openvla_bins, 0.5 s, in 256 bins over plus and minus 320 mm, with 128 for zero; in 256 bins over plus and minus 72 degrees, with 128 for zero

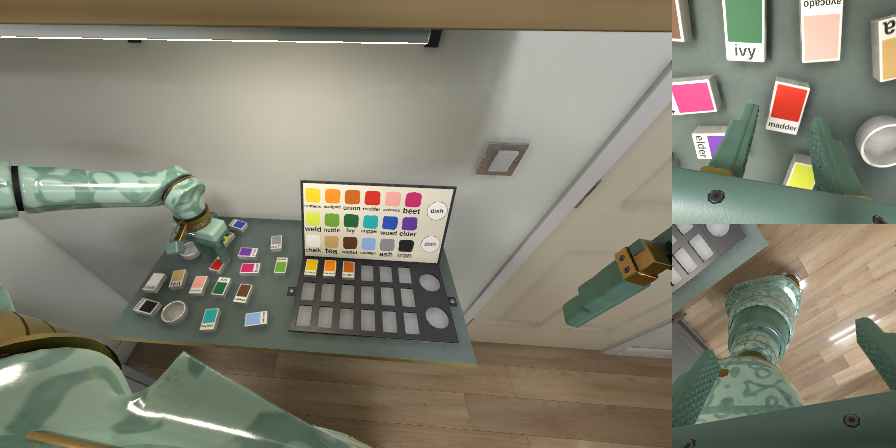R 274 96 211, 0 70 72, 91 29 -28, 110. L -306 79 640, 0 70 72, -96 -21 20, 41. Base. Head 24 46. Camera 565, 0 -69 -72

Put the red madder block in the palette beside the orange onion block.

128 128 128 128 128 128 255 127 135 136 128 127 127 95 128 128 128 128 128
